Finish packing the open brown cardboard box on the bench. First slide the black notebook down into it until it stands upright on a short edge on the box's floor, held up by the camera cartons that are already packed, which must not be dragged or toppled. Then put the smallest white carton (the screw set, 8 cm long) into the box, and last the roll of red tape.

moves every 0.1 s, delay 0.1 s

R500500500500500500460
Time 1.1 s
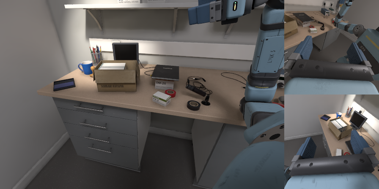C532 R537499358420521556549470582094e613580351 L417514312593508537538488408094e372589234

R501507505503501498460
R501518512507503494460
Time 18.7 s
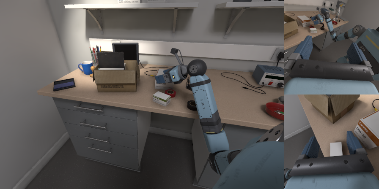C532 R529574401429541557562498579074e583635318 L417514312593508537538488408094e372589234

R520538487501504505500
R508533495
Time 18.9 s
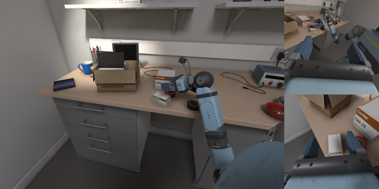C532 R534582397429537560564500577074e583640306 L417514312593508537538488408094e372589234

R501522499e496508481
R500510500
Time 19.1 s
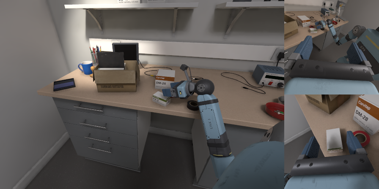C532 R534587397429537560565500576074e582642301 L417514312593508537538488408094e372589234

hold
hold
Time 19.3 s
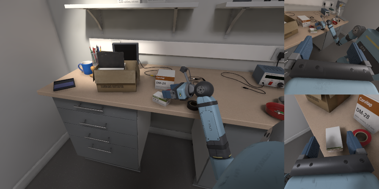C532 R534588397429537560565500576074e582642301 L417514312593508537538488408094e372589234

R497513503
R495525505500500500497
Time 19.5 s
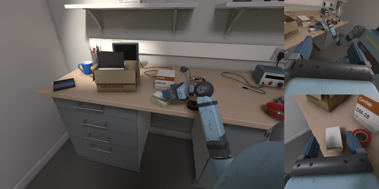C532 R534590397429538560565500576074e582642300 L417514312593508537538488408094e372589234

R495528505
R496524504
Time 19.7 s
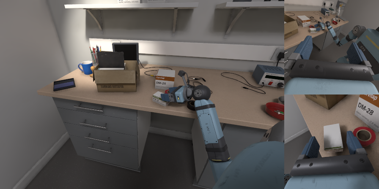C532 R533596399429537560565500576071e581644296 L417514312593508537538488408094e372589234

R498519502500500500497e494504489
R499515500
